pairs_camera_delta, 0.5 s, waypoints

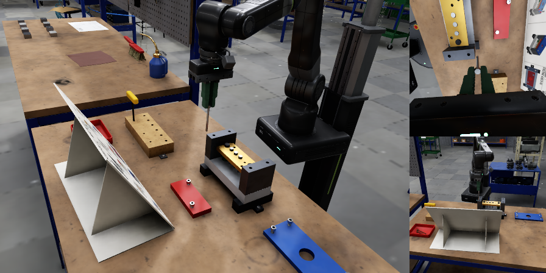R 11 -94 902, -7 86 51, -86 21 -46, 10. Base. Camera 624, 6 -86 -51

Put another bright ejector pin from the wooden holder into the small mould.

position x=+92 y=+27 z=-63 rotation rx=-0.2 ry=+0.1 rz=-0.2 grip=-4 | base forward=+0 left=+0 turn_left=+0.0
